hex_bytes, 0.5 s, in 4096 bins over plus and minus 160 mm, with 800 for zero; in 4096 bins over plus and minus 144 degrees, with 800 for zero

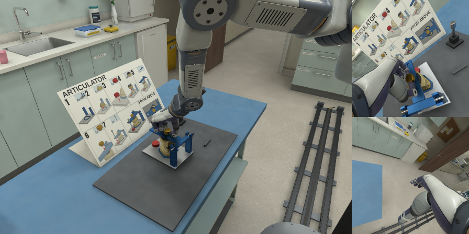R 387 93 1134, 0 100 0, -38 0 92, 96, tips 15 -12 123, 21 106 124, 4 106 125, -13 107 122, -28 104 102. L -36 530 707, 0 100 0, 82 0 -57, 11, tips 18 -28 106, 18 -64 107, 6 -45 63, -10 -42 56, -22 -42 51. Base. Camera 630, 0 54 84, 100 0 0

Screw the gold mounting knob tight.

8008008008008008000008008008008008008008008008008008008008008008008097FF8097FD7FF94AFFF800800800800800800800800800800800800800800800800800800
